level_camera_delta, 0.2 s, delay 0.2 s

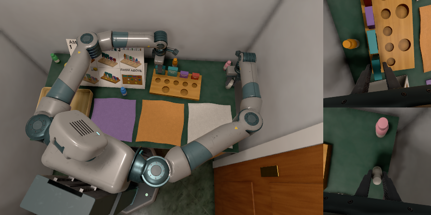R 422 1108 557, 0 100 0, 100 0 -4, 31. L -5 1075 647, 0 100 -1, -15 -1 -99, 36. Base. Camera 1161, 0 94 34, 100 0 0

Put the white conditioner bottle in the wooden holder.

R496488500501500501497 L499486500501500500500 B500500500
